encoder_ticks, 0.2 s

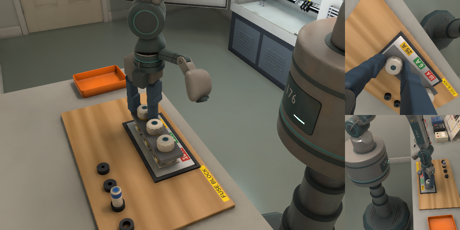R joints 11 48 116 1 15 -57, 494 -93 74, 0 0 -100, -71 70 0, 43. Torso joints 327. Camera 569 567 566, -15 -79 -60, -98 19 0
2178,2598,3367,2055,2223,1397,43,327

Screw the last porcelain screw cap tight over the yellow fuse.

2191,2597,3370,2053,2227,1066,43,327
